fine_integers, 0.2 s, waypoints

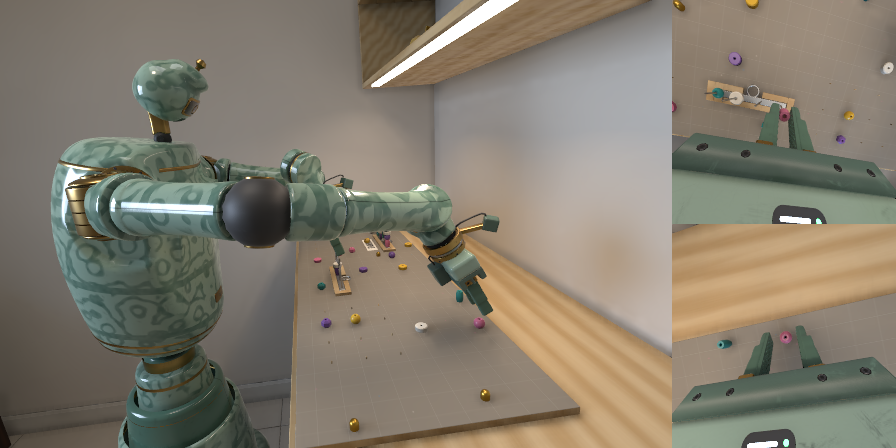R 713 -258 66, 48 2 -88, 4 -100 0, 33. L 468 -40 122, 33 2 -94, 5 -100 0, 14. Base. Camera 443 -843 391, 3 97 -25, 100 -5 -8
71321,-25766,6563,-30336,-669,-7775,3335,46837,-3996,12173,-30852,-726,-5265,1449,0,0,0

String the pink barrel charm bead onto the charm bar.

71407,-25608,5211,-30282,-763,-7685,3335,46954,-4029,10757,-30853,-693,-5205,1077,-22,-66,8
